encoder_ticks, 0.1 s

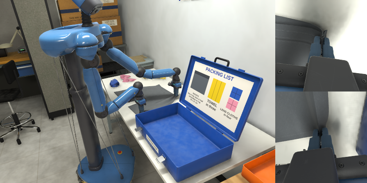R joints -37 -3 118 0 -110 4, 350 -15 54, 6 4 -100, 54 -84 0, 7. L joints 8 40 52 0 -92 24, 653 298 39, 0 0 -100, 54 -84 0, 8. Torso joints 681. Base. Camera 465 -1300 850, -9 90 -43, 100 7 -7
1631,2009,3386,2045,796,2095,7,2142,2500,2640,2049,1005,2327,8,681,0,0,2048

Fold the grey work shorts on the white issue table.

1614,2012,3422,2045,786,2094,8,2148,2498,2666,2049,982,2338,8,681,0,0,2048
